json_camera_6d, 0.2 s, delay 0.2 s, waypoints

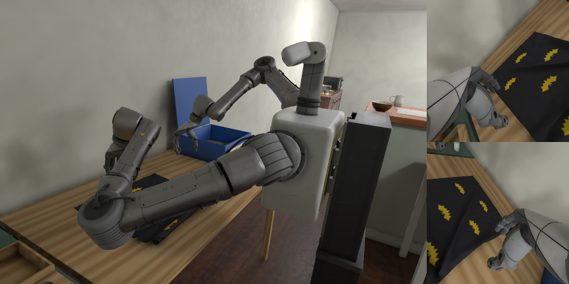R -125 40 1324, 12 95 27, -98 8 18, 65, tips 12 10 134, 25 92 136, 6 92 135, -11 92 132. L -318 128 1005, 8 98 16, 71 6 -70, 65, tips 12 -11 134, 24 -92 135, 6 -92 135, -11 -93 131. Base. Camera 1426, 7 -95 -31
{"right": {"position": [-0.125, 0.040, 1.324], "rotation": [-0.147, 0.289, -0.946, -0.981, 0.077, 0.176], "gripper": 0.065, "thumb": [0.012, 0.010, 0.134], "index": [0.025, 0.092, 0.136], "middle": [0.006, 0.092, 0.135], "ring": [-0.011, 0.092, 0.132]}, "left": {"position": [-0.318, 0.128, 1.005], "rotation": [0.702, -0.166, 0.692, 0.708, 0.059, -0.704], "gripper": 0.065, "thumb": [0.012, -0.011, 0.134], "index": [0.024, -0.092, 0.135], "middle": [0.006, -0.092, 0.135], "ring": [-0.011, -0.093, 0.131]}, "base": [0.000, 0.000, 0.000]}

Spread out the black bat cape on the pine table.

{"right": {"position": [-0.138, 0.033, 1.329], "rotation": [-0.212, 0.288, -0.934, -0.969, 0.065, 0.240], "gripper": 0.066, "thumb": [0.012, 0.009, 0.134], "index": [0.025, 0.093, 0.135], "middle": [0.006, 0.092, 0.135], "ring": [-0.011, 0.092, 0.131]}, "left": {"position": [-0.323, 0.122, 1.011], "rotation": [0.708, -0.164, 0.687, 0.702, 0.060, -0.710], "gripper": 0.065, "thumb": [0.011, -0.012, 0.134], "index": [0.024, -0.091, 0.135], "middle": [0.006, -0.091, 0.135], "ring": [-0.011, -0.093, 0.131]}, "base": [0.000, -0.001, 0.000]}
